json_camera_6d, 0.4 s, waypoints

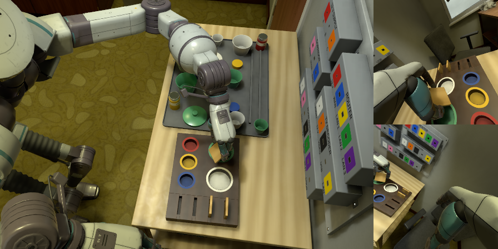R -131 277 702, 0 54 84, 99 10 -7, 119, tips 21 -14 152, 30 130 154, 6 130 155. L 110 79 1078, 4 62 78, -33 -73 60, 34, tips 22 -20 153, 21 -94 155, 9 -55 79. Base. Camera 1060, -1 -54 -84
{"right": {"position": [-0.131, 0.277, 0.702], "rotation": [0.122, -0.834, 0.538, 0.992, 0.101, -0.070], "gripper": 0.119, "thumb": [0.021, -0.014, 0.152], "index": [0.030, 0.130, 0.154], "middle": [0.006, 0.130, 0.155]}, "left": {"position": [0.110, 0.079, 1.078], "rotation": [-0.944, 0.282, -0.173, -0.328, -0.728, 0.602], "gripper": 0.034, "thumb": [0.022, -0.020, 0.153], "index": [0.021, -0.094, 0.155], "middle": [0.009, -0.055, 0.079]}, "base": [0.000, 0.000, 0.000]}

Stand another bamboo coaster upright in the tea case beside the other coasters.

{"right": {"position": [-0.131, 0.277, 0.702], "rotation": [0.122, -0.836, 0.535, 0.993, 0.100, -0.070], "gripper": 0.119, "thumb": [0.021, -0.014, 0.152], "index": [0.030, 0.130, 0.154], "middle": [0.006, 0.130, 0.155]}, "left": {"position": [0.043, 0.211, 1.002], "rotation": [-0.970, 0.120, 0.211, 0.003, -0.863, 0.506], "gripper": 0.019, "thumb": [0.023, -0.040, 0.150], "index": [0.024, -0.075, 0.152], "middle": [0.009, -0.055, 0.079]}, "base": [0.000, 0.000, 0.000]}
